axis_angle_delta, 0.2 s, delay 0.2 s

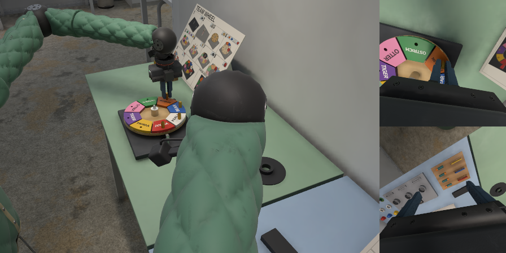R 598 -266 287, 0 0 -100, 11 99 0, 110. L 659 468 74, 0 0 -100, 99 13 0, 11. Base. Camera 474 -559 706, 20 77 -60, 97 -26 -1

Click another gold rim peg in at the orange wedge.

right position: 0.0 0.0 0.0
left position: 0.0 0.0 -0.9; gripper: 0.0
base: 0.0 0.0 0.0
